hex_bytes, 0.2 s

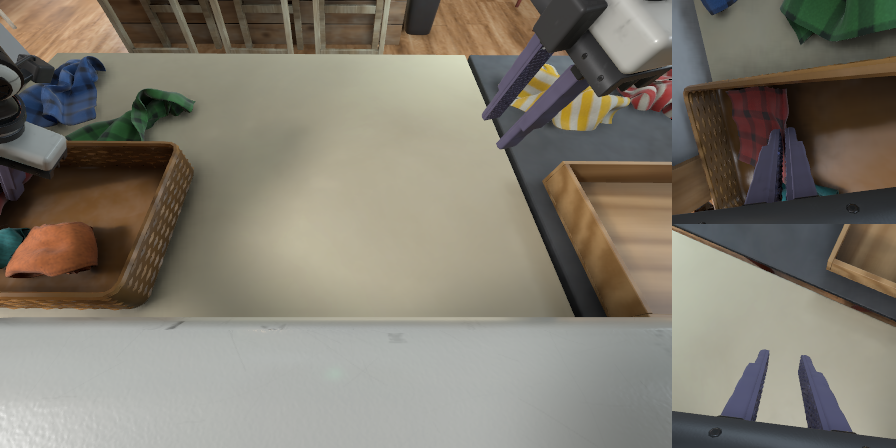R 219 239 289, 0 98 21, 25 20 -95, 36. L -514 334 257, -65 76 0, 76 65 0, 5. Base. Head 0 60. Camera 1145, 0 87 50, 100 0 0

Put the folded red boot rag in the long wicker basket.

800800800800800800B787FF8017D680080B7F8CBC800800800800800
